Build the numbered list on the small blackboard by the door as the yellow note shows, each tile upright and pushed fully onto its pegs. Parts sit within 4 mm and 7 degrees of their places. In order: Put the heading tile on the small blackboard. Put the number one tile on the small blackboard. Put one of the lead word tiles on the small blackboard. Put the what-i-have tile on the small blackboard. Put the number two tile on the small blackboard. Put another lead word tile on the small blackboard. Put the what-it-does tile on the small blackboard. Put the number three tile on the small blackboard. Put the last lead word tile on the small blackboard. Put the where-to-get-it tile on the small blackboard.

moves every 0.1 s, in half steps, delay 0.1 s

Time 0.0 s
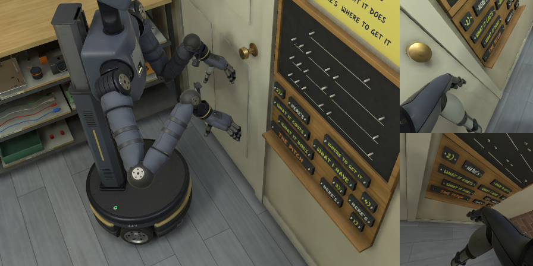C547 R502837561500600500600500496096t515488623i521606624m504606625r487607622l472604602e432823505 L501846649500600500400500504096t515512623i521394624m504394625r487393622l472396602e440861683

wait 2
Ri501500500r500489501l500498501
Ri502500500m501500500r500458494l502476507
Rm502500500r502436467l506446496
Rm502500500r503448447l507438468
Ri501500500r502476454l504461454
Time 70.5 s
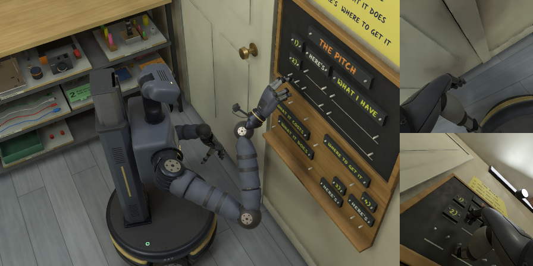C547 R564795573589498546498400500062t515508624i524585626m507585625r490540566l479539560e522877492 L489968638471594481421466449096t515512623i521394624m504394625r487393622l472396602e410936659

R528586446e433566447
R528588446e430568459
R528588446e430570471
R530588447e430572485
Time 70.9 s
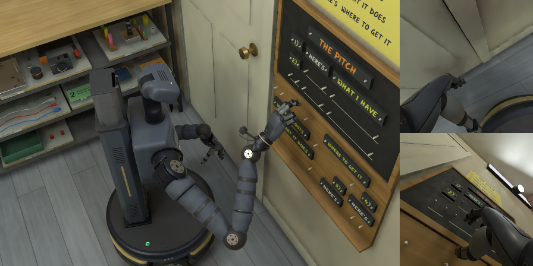C547 R570814561589498546498400500062t515508624i524585626m507585625r490540566l479539560e508892481 L489968638471594481421466449096t515512623i521394624m504394625r487393622l472396602e410936659

R528586446e431574499
R528586446e435576512
R528588446e438576525
R530588447e442574538
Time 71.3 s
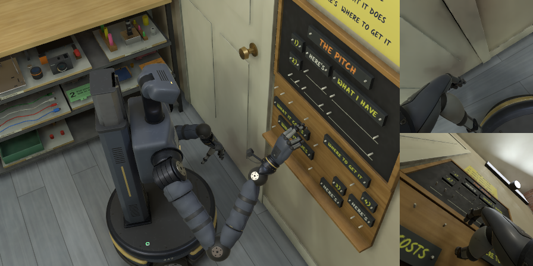C547 R576832550589498546498400500062t515508624i524585626m507585625r490540566l479539560e493908480 L489968638471594481421466449096t515512623i521394624m504394625r487393622l472396602e410936659

R530588447
R528588446
R528586446
R528586446
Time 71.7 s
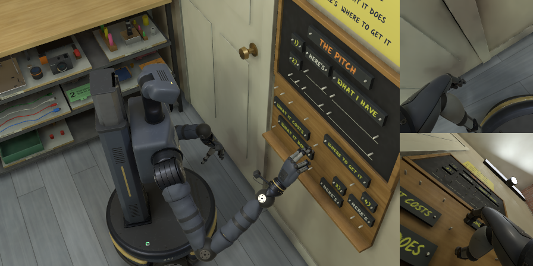C547 R582851538589498546498400500062t515508624i524585626m507585625r490540566l479539560e481922489 L489968638471594481421466449096t515512623i521394624m504394625r487393622l472396602e410936659

R528586446e479536549
R528586446e487528546
R533584453e499518536
R536576458e511508527
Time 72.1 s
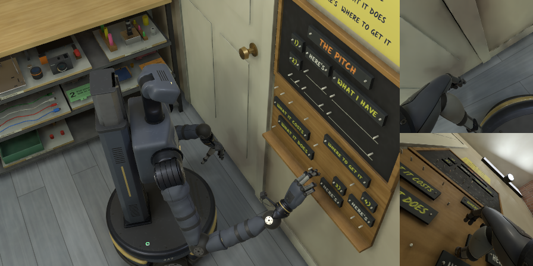C547 R588870526589498546498400500062t515508624i524585626m507585625r490540566l479539560e476930499 L489968638471594481421466449096t515512623i521394624m504394625r487393622l472396602e410936659

R541558475e522500522
R542538492e531494518
R540518505
R534504512
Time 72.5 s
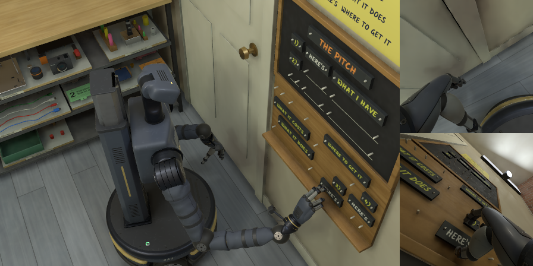C547 R596883521589498546498400500062t515508624i524585626m507585625r490540566l479539560e481930504 L489968638471594482421466449096t515512623i521394624m504394625r487393622l472396602e410936659

R524498513
R517500509
hold
hold
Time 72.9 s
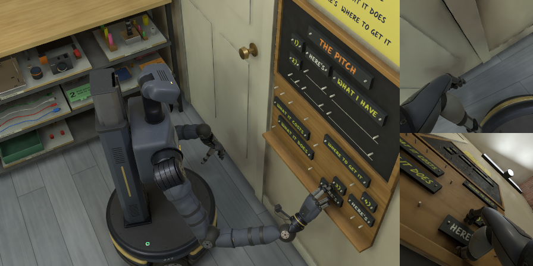C547 R602884523589498546498400500062t515509624i524585626m507585625r490540566l479539560e486929506 L489968638471594482421466449096t515512623i521394624m504394625r487393622l472396602e410936659

R500498500
hold
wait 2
R500500500502500500500t500508500i500492500m500492500
Rt500512500i500489500m500488500
